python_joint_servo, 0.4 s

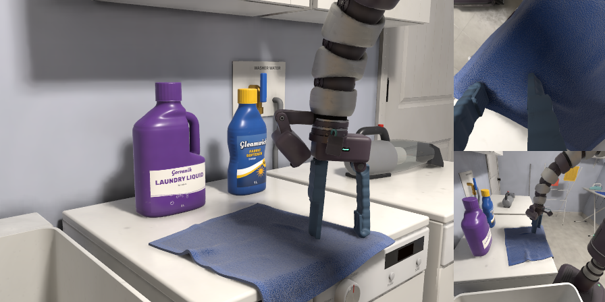R joints -29 19 -3 19 9 15 18, 521 328 866, -1 7 -100, -15 99 7, 70. Torso joints 240. Camera -272 417 1156, 98 10 -18, 10 -99 -1
arm.servo_j([-0.506, 0.331, -0.044, 0.335, 0.157, 0.260, 0.322])
arm.gripper.move(0.070)
torso.move(0.240)

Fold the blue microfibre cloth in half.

arm.servo_j([-0.506, 0.333, -0.035, 0.334, 0.154, 0.259, 0.293])
